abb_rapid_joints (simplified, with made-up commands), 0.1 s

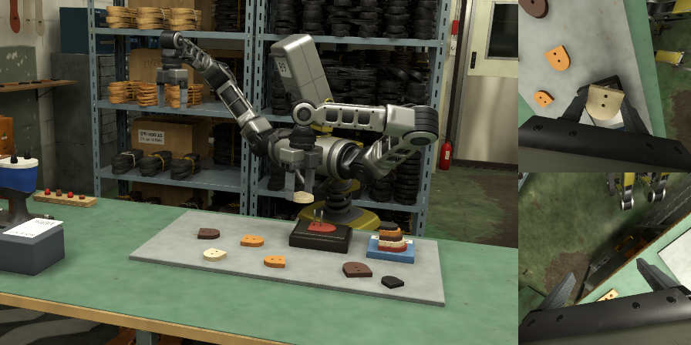R joints -10 136 36 80 -45 112 -161, 356 -348 285, 0 0 -100, 0 100 0, 110. L joints 146 50 -124 109 -55 92 -44, 375 235 129, 0 0 -100, -100 5 0, 57. Torso joints 221. Base. Camera 1389 1110 512, -68 -69 -24, -72 70 4
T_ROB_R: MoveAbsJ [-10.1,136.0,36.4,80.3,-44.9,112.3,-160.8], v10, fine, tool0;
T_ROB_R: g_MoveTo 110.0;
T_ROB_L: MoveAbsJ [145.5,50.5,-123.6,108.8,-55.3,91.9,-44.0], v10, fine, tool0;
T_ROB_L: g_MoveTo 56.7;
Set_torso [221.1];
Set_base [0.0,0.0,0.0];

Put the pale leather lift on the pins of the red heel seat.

T_ROB_L: MoveAbsJ [146.8,57.3,-124.1,109.6,-58.5,96.0,-26.1], v300, fine, tool0;
T_ROB_L: g_MoveTo 46.7;
Set_base [-0.2,0.0,0.0];
